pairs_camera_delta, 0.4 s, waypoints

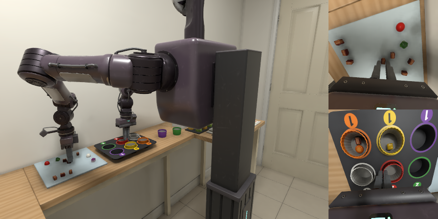R -223 165 1047, -3 98 18, -70 11 -70, 3. L -446 232 848, 2 97 23, -41 -20 89, 14. Base. Camera 442, -2 -97 -23

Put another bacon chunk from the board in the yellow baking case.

R: position x=+0 y=+2 z=+0 rotation rx=-0.1 ry=-0.1 rz=+0.2 grip=+11 | L: position x=+0 y=+3 z=+1 rotation rx=+0.0 ry=+0.1 rz=-0.4 grip=-3 | base forward=+0 left=+0 turn_left=+0.0
